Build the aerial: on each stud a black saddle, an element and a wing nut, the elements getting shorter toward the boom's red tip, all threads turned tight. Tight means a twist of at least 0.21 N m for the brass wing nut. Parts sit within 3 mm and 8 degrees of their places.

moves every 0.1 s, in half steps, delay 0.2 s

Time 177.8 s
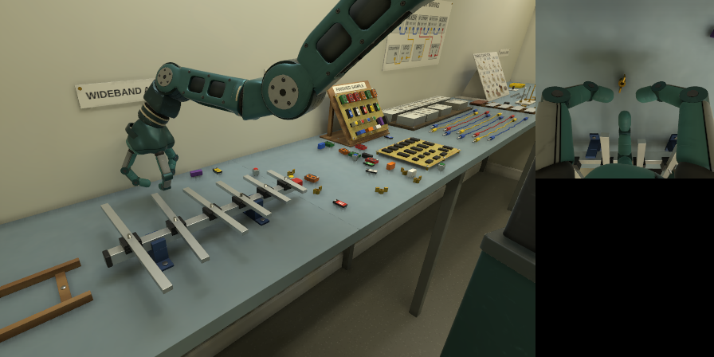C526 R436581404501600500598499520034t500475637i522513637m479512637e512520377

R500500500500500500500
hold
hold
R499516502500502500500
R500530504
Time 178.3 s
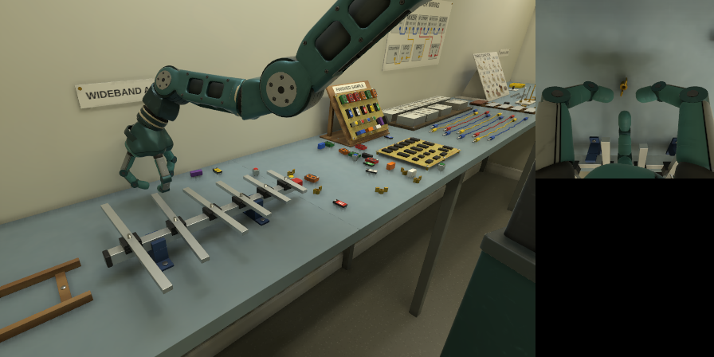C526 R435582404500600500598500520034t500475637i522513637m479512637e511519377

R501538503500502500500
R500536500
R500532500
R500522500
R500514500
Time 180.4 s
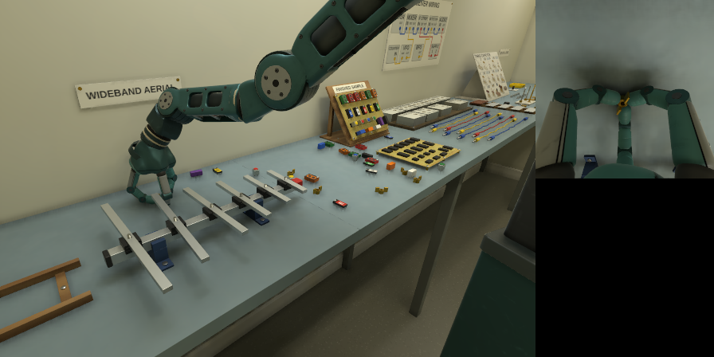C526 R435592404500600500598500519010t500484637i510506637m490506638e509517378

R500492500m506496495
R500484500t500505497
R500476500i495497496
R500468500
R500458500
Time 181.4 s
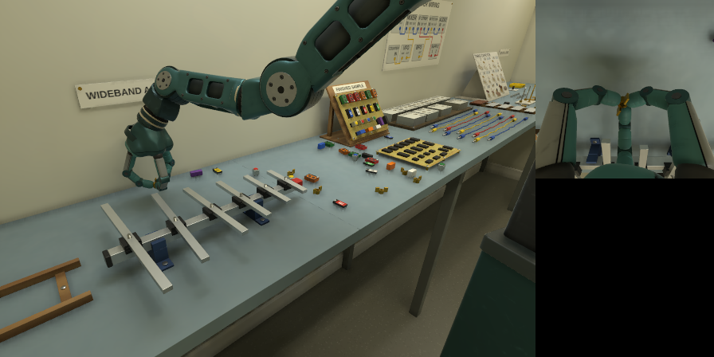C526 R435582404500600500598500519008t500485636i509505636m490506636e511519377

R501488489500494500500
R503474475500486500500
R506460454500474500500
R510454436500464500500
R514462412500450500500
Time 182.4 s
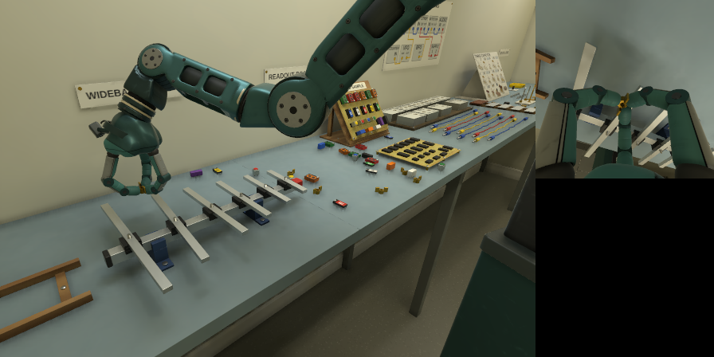C526 R439571379500600500577500564008t500485636i509505636m490506636e514525368

R516502404494444499500i495496496m505495496
R512508422496454500500i495496496m505495496
R507514451498472499500i495496496m505495495
R504516473498486499500i496496496m505495495
R502512490500494500500i496496496m505495495
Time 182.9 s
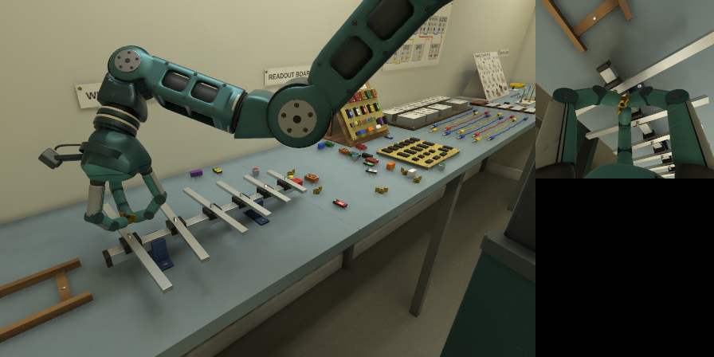C526 R444571352500600497533503594008t500485636i509505636m490506636e513526359

Ri496496497m505495496
Ri496496497m505495496
Ri496496497m505495496
Ri496496497m505495496
R497500501497500501500i496496497m505495496
R497502503i496496497m505495496
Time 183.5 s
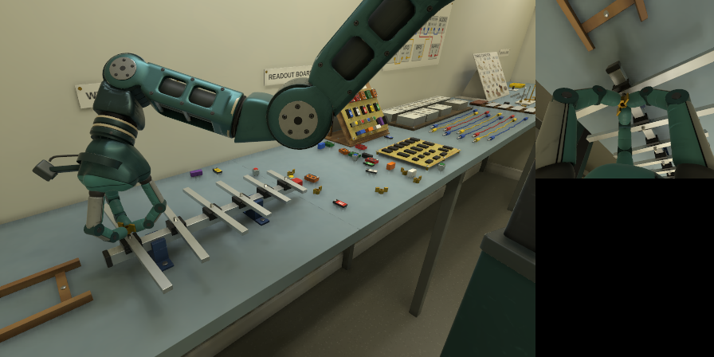C526 R444574349501600497527503596008t500485636i509505636m490506636e513526358

R498506504i496496497m505495496
R499508502i496496497m505495496
R500508500i496496497m505495496
R500506500500506500500i496496497m505494496
R500504500500532500500i496496497m505494496
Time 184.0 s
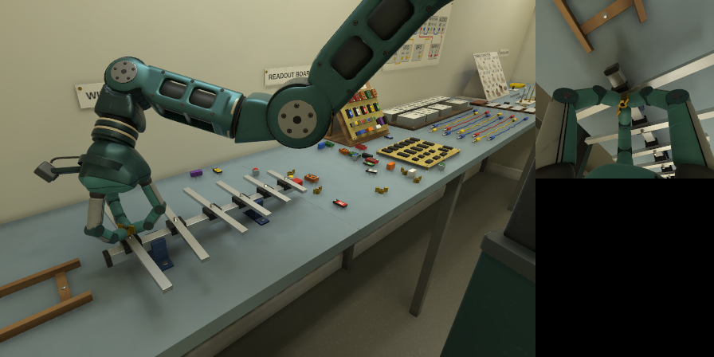C526 R444575349500600496527504596008t500485636i509505636m490506636e513526358

R503504499500562500500i496496497m505494496
R503504499500580500500i496496497m505494496
R501502498500580500500i496496497m505494496
R498500499499550502500i496496497m505494496
R498498499499520502500t500506496i497496497m505494495
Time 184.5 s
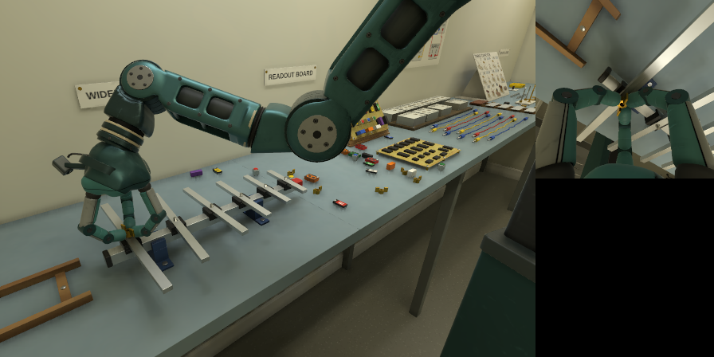C526 R444576349499600496565504576008t500485636i509505636m490506636e520530357

Ri497496497m505494495
Ri497496497m505494495
Rt500504497i498497498m504495497
Rt500501499i499499499m502498499
Rt500499500i501500500m499500500
Rt500499500i501501500
Rt500498500i502501500m498501500
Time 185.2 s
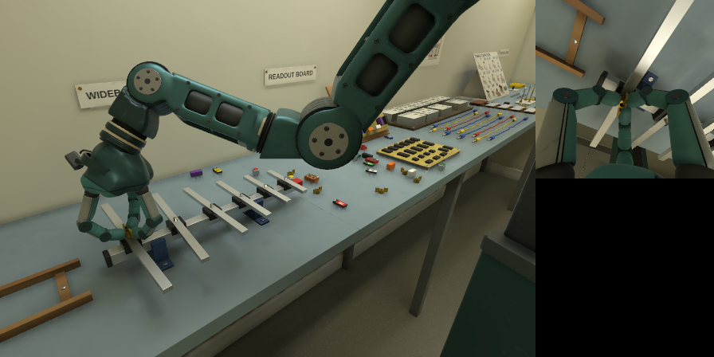C526 R444576349498600496576505565009t500484636i509505636m489506637e523532355

Rt500498500i502501500
Rt500495500i506504500m494503499
Rt500490500i511507500m488507499
Rt500492500i511506500m487508499
Rt500496500m492505500
Rm498501500
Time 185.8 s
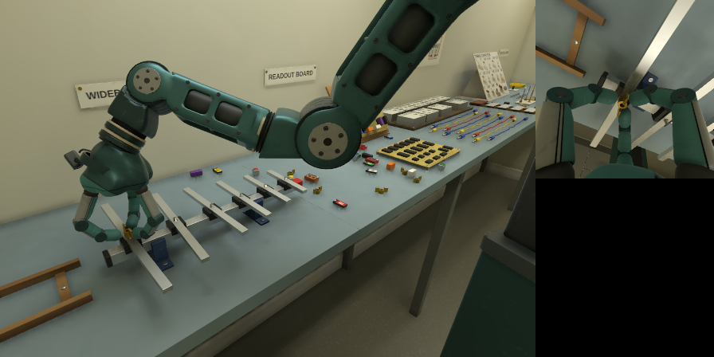C526 R444575349497600496576505565023t500478636i516509636m483510636e523532355

Rm502499501
R500500504
R495494520505500498500
R490490531509500495500
R485492508
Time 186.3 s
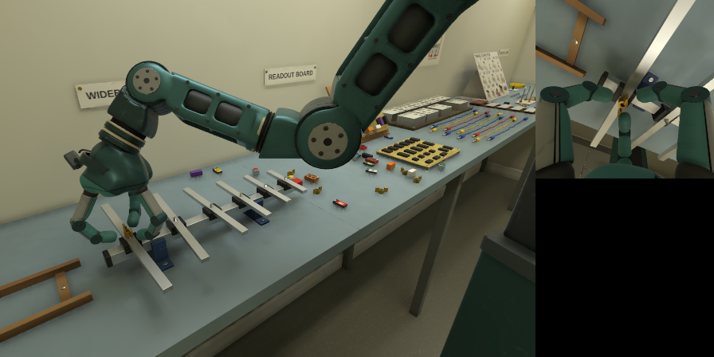C526 R444575349498600496576505565036t500473636i523513636m477514637e523532355

R484498477
R485500456
R490498456
R508498473
R530500496
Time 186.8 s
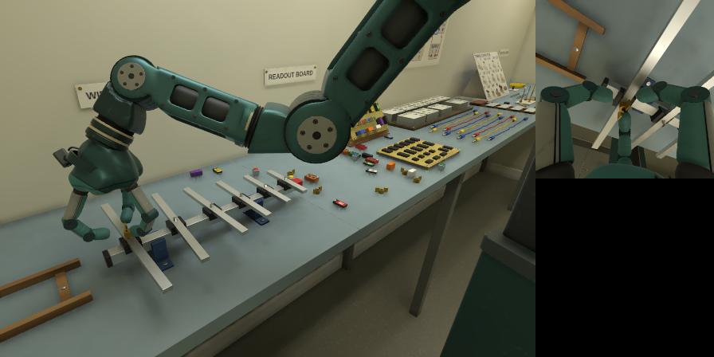C526 R441574349500600500576500565036t500474636i523513636m477513637e519530354

R547502508
R545500512
R521500521
R490500531
R470500537
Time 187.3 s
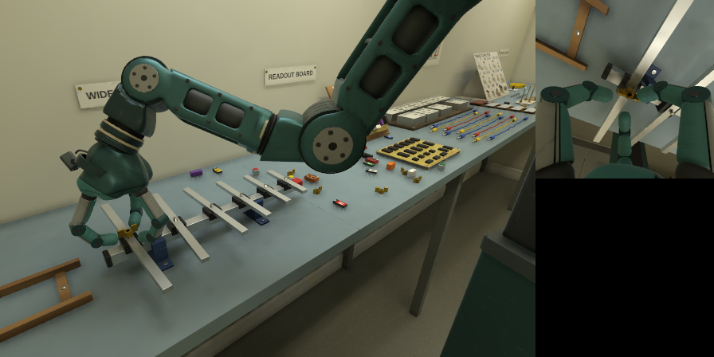C526 R447574346499600500576501565037t500474636i524514637m477513637e525533353

R465502532
R470500508
R480500477
R485498456
R489498453
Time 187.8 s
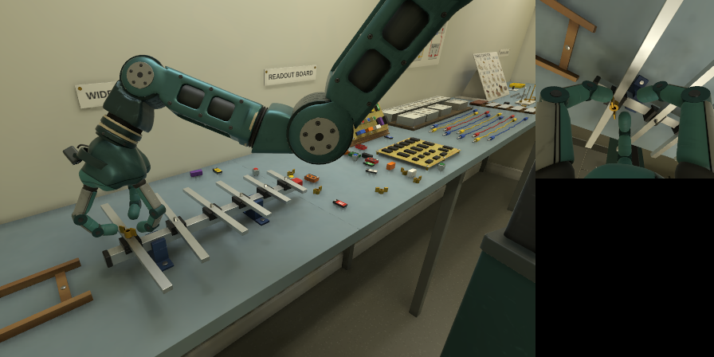C526 R443574353500600500576500565037t500473637i523513636m477513637e520530356

R507498470
R529500494
R545502508
R546500515
R522500523
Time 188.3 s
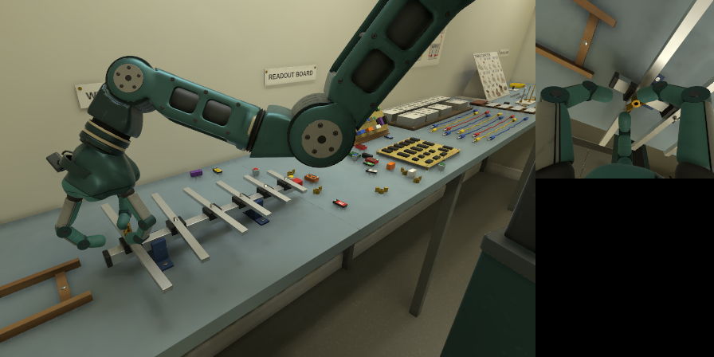C526 R443574345499600500576501565037t500473637i523513636m477513637e521531353

R491500529
R469500534
R465502532
R470500508
R480500477
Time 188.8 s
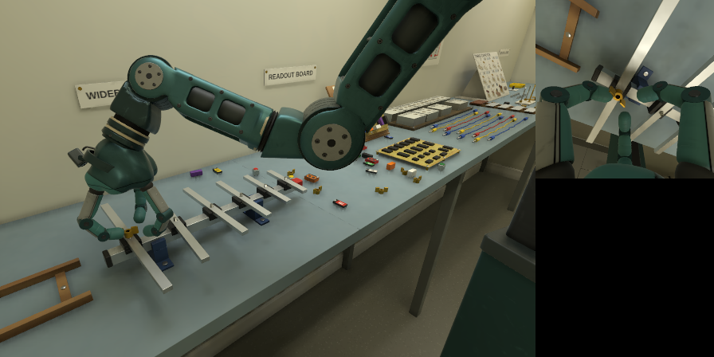C526 R446574351500600499576501565037t500473637i523513636m477513637e523532355

R484498458
R490498456
R507498470
R528500491
R545502508
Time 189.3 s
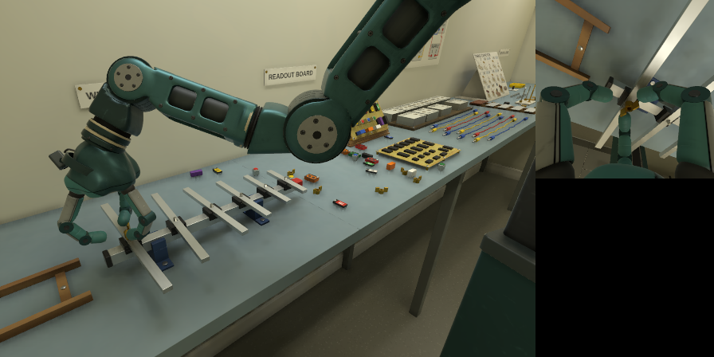C526 R441574348500600500576500565037t500473637i523513636m477514637e518530354

R546502515
R523500522
R491498529
R468500536
R463502532
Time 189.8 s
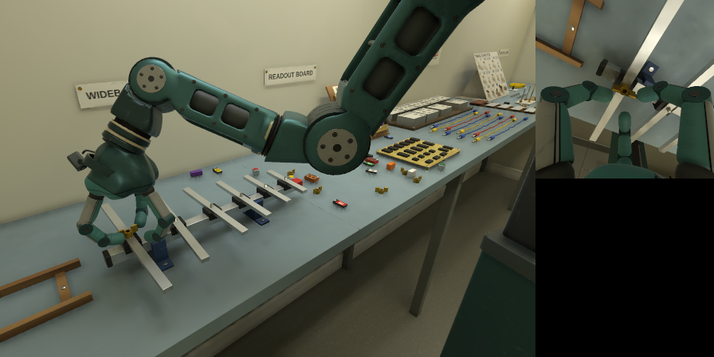C526 R449574348499600499576501565037t500473637i523514636m477513637e526534354

R470500508
R480500477
R485498456
R491498454
R507498470
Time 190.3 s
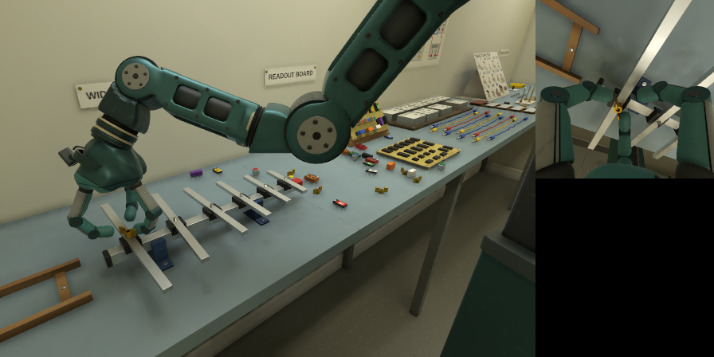C526 R441575351500600500576500565037t500473637i523513636m477513637e519530355

R529500494
R545502508
R546502515
R520500523
R491498529
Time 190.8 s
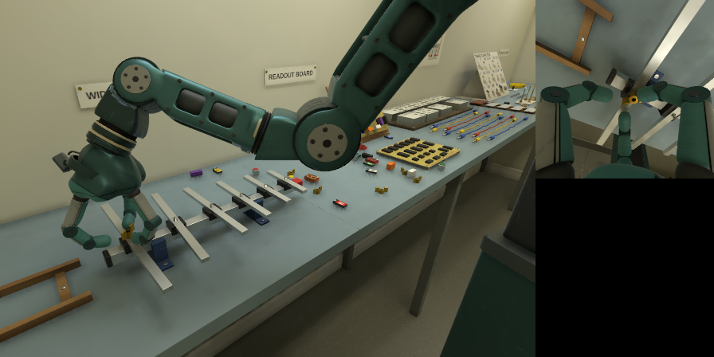C526 R445574346499600500576501565037t500473637i523513636m477513637e523532353

R469500534
R465502532
R469500510
R480500477
R485498456
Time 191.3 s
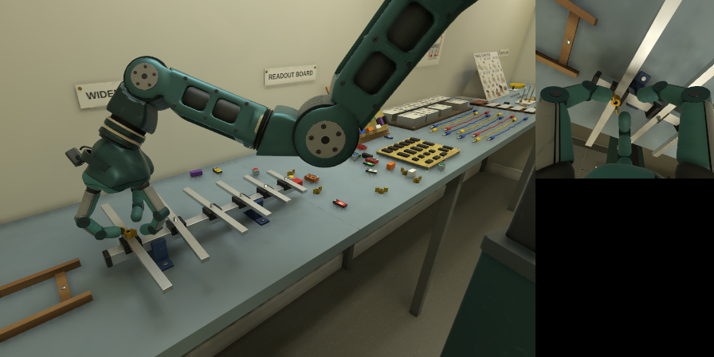C526 R445575352500600500576500565037t500473637i523513636m477513637e521531356

R491498454
R507498470
R529500494
R545502508
R548500511
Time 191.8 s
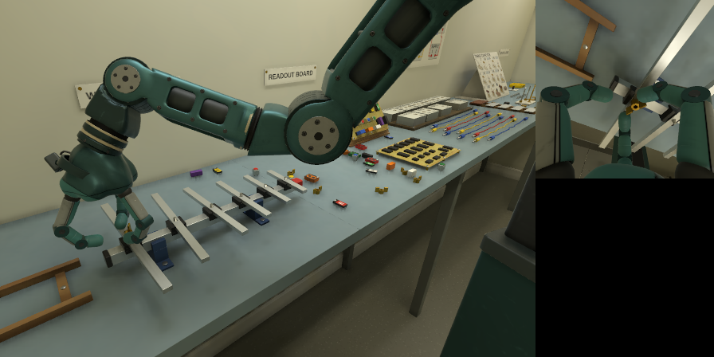C526 R441574345500600500576500565037t500473637i523513636m477513637e519530353

R534500507
hold
hold
hold
hold
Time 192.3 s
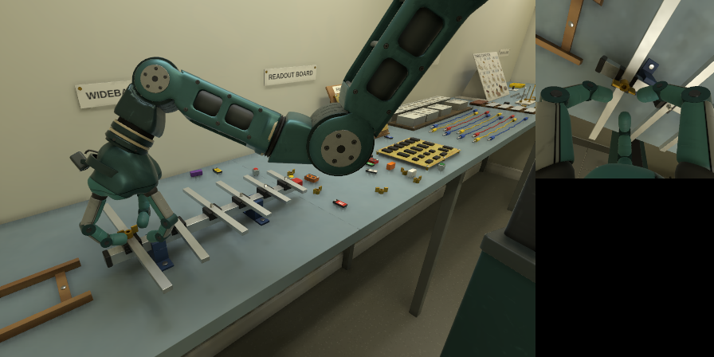C526 R450574347499600500576501565037t500473637i523513636m477513637e526534353

hold
R491500515
R478500529
R467500538
R467500533
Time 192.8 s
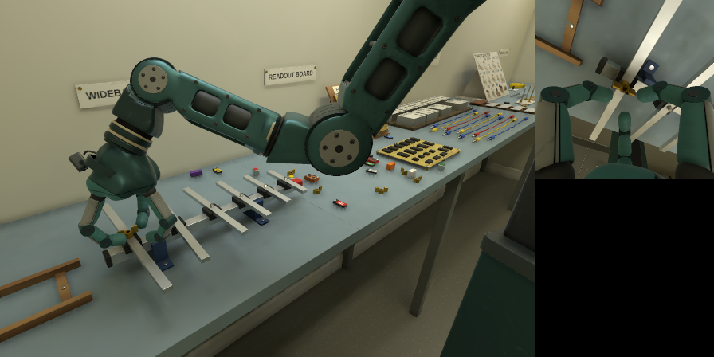C526 R449575348500600500576500565036t500473637i523513636m477513637e526534354

R472500507
R480500476
R485498456
R488498455
R507498470
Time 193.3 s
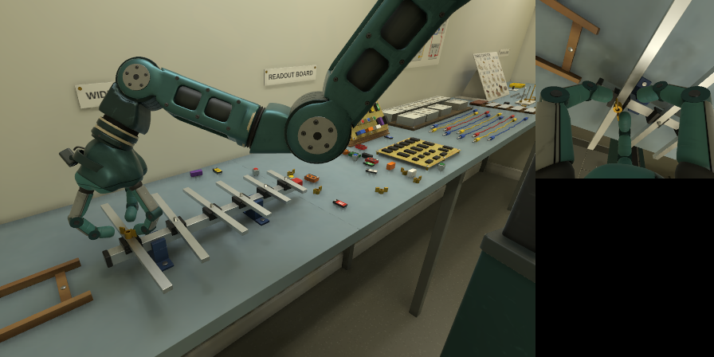C526 R442575351500600500576500565037t500473637i523513636m477513637e519530355

R529500494
R547502508
R546500515
R523500522
R491500529
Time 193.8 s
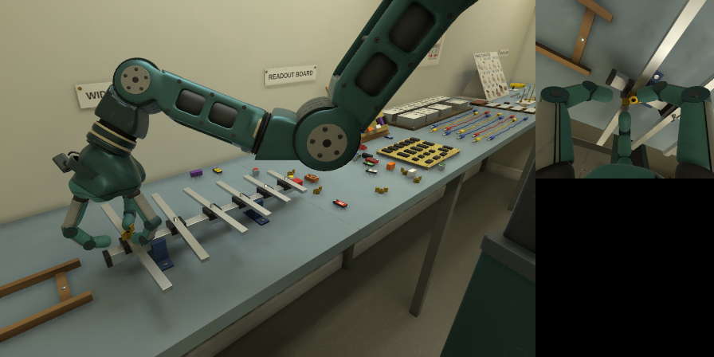C526 R445575346499600500576501565036t500473637i523513636m477513637e523532353

R469500534
R465502532
R470500508
R480500477
R484498458
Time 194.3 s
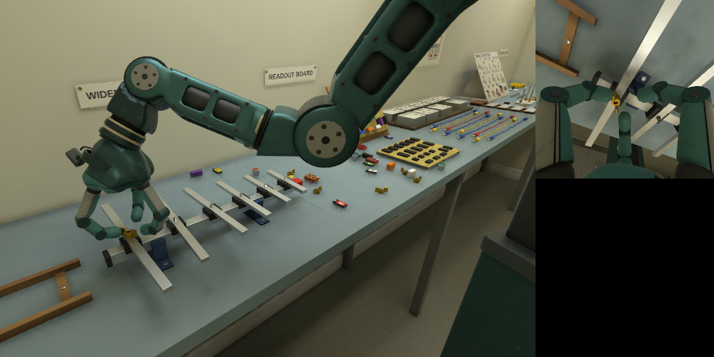C526 R444575352500600500576500565037t500473637i523513636m477513637e521531356

R490498456
R507498470
R530500492
R545502508
R544502514
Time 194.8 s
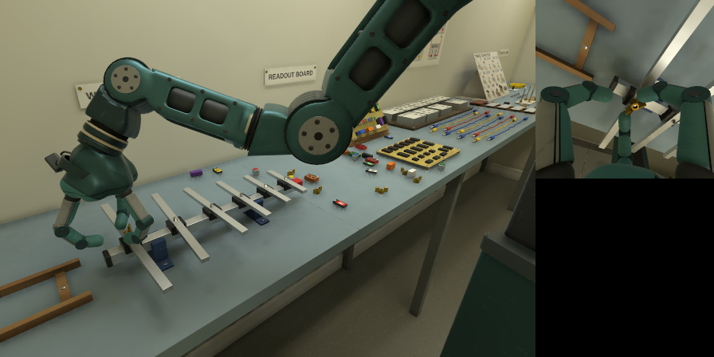C526 R441575346500600500576501565037t500473637i523513636m477514637e519530353

R521500521
R491500529i499499500
R470500537
R464502534
R470500508
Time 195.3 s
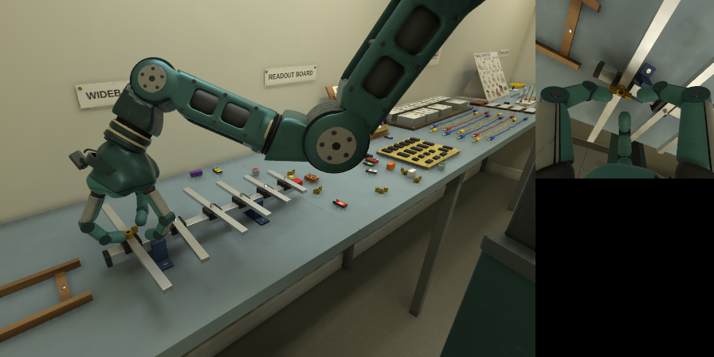C526 R448575349499600499576501565036t500473637i523513636m477513637e524533354

R480500477
R485498456
R489498453
R507498470
R529500494
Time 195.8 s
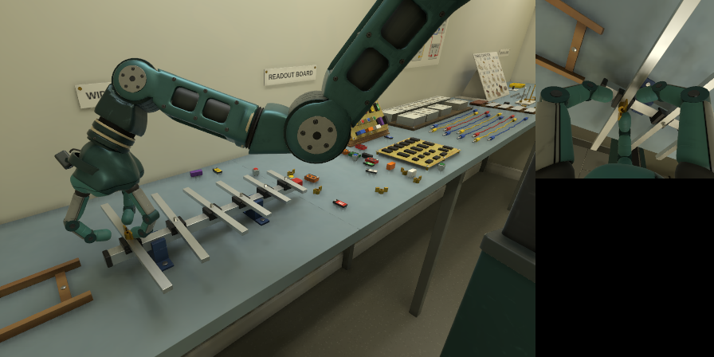C526 R441575349500600500576500565036t500473637i523513636m477513637e519530354

R545502508
R544500514
R523500522
R491500529
R471500535
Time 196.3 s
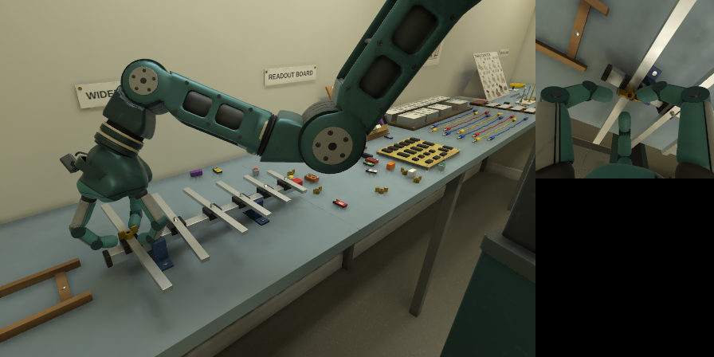C526 R447575347499600500576501565036t500473637i523513637m477513637e525533353

R464502534
R470500513
R483500485
R492498474
R497498479
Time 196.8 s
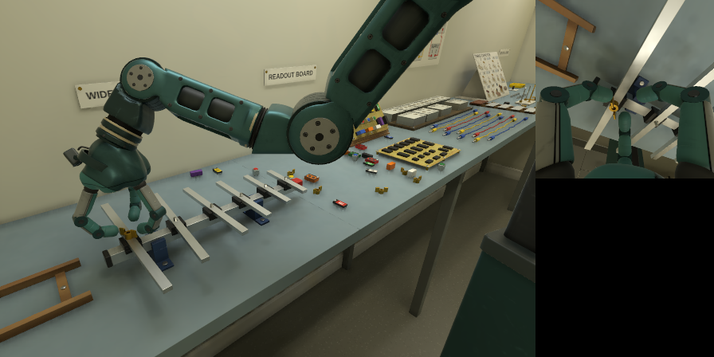C526 R442575353500600500576500565036t500473637i523513637m477513637e520530356

hold
R495500491
hold
hold
Rm500500499
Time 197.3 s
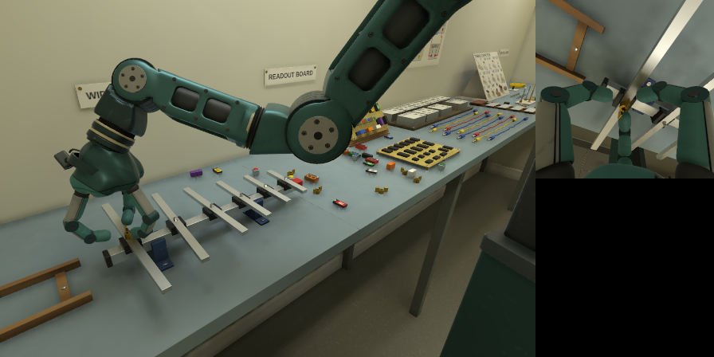C526 R441575350500600500576500565036t500473637i523513637m477513637e519530355

R499498497
R499498502m501500499
R501494507
R503484508
R503472508500498500500
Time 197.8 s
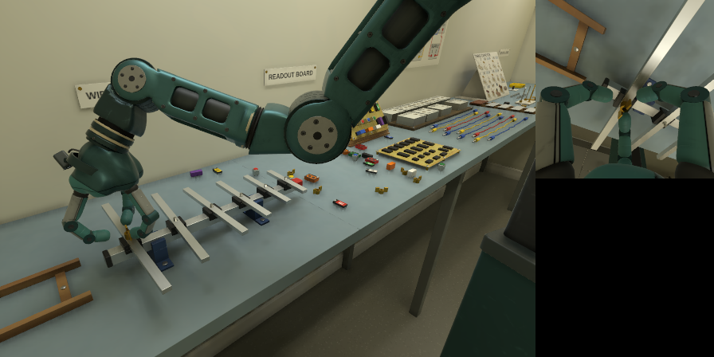C526 R441575350500600500576500565037t500473636i523513637m476514636e519530355

R511466523500488509500t500502499i497498498m502499499
R522466543502476519500t500502500i499499500m501499501
R540474571508462530500t500501499i498499499m502499499
R553482591515450538500t500503499i496498498m504498498
R564486596524446540500t500500501i500500501m500500501
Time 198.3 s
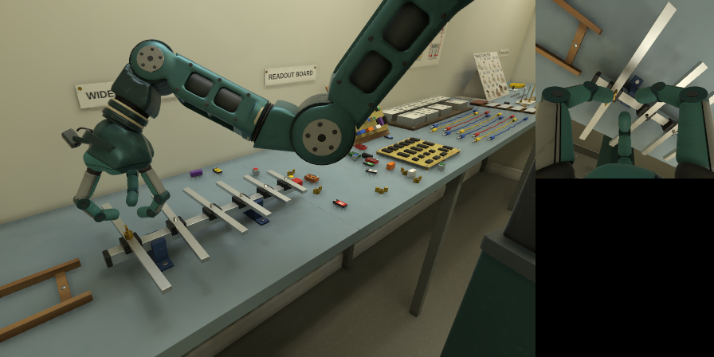C526 R443568355493600500570505571033t500475636i521512636m478513636e522531357

R565488592533446537500
R565488588541448535500t500499501
R568490582547452531500i501501500
R569490578554456525500
R571490575559460521500
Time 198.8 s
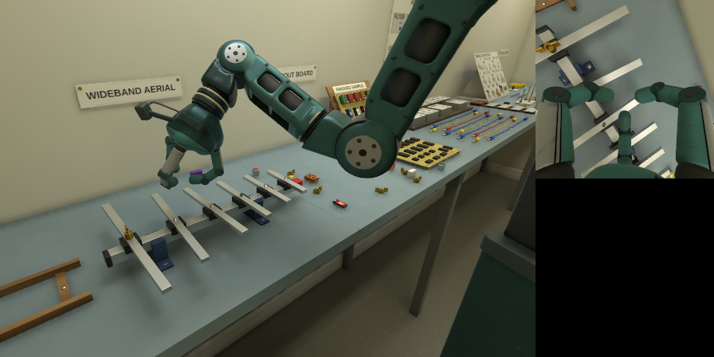C526 R460563380454588513525498597032t500475637i521512637m479512637e541539362

R574490569564464514500
R575492566567468507500
R576492564571474500500
R580490561572478492500
R583490558569480479500
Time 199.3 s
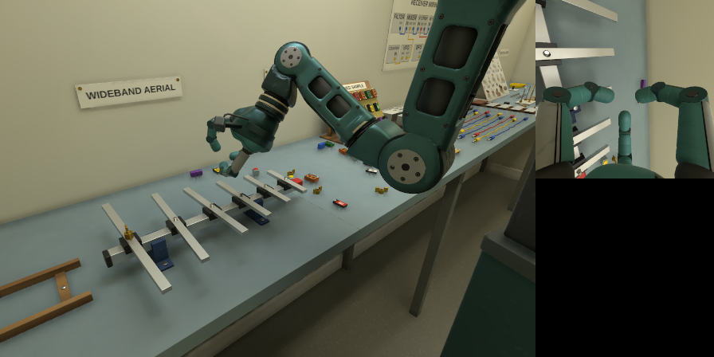C526 R478560399434566536495448585032t500475637i521512636m479512637e558542356

R586490557566482467500
R588494556561486458500
R589498555556488451500
R591506551550488444500
R592512545542486438500
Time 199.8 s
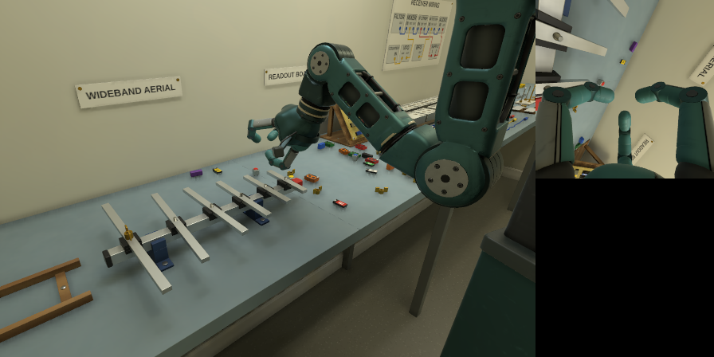C526 R500557414439554559465416541032t500475637i521512636m479512637e568543346

R595518542532486431500
R596524540522486429500
R597526538511482428500
R598526536501480426500
R600524535493476429500
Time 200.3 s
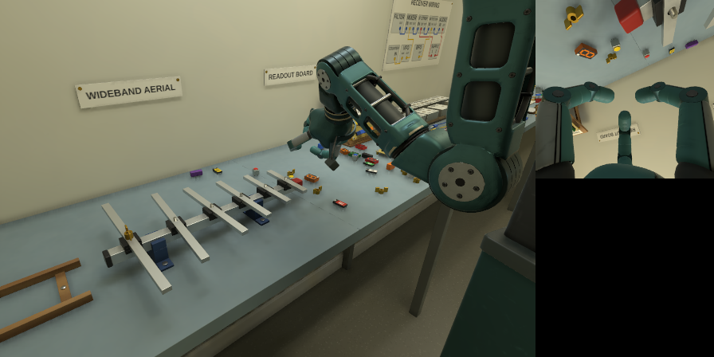C526 R525562425463564567419442511032t500475637i521512636m479512637e571542342

R602526532485474432500
R606526529478470437500
R605526526476466443500
R608526524472462452500
R609526522468462459500
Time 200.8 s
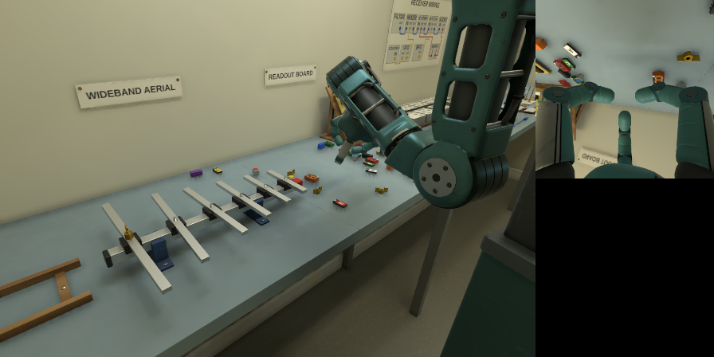C526 R552569432491585552401496490032t500475637i521512636m479512637e567542344

R610526520465460466500
R608526519465458475500
R607526516466458484500
R606526514467460489500
R597522510471464495500
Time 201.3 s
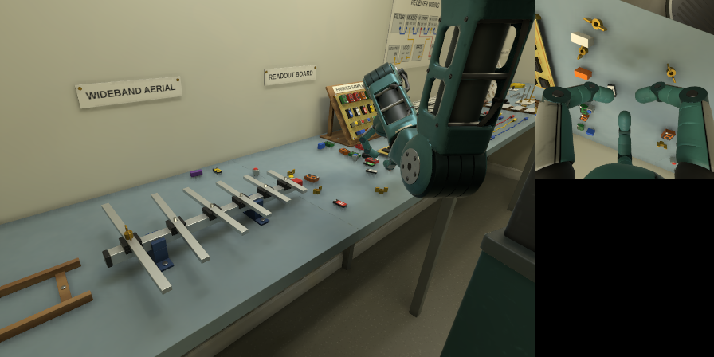C526 R578576435503596526411515456032t500475637i521512636m479512637e564543349

R583518507476470500500
R560512504481478502500
R540508503488484501500
R520504500496492500500
hold
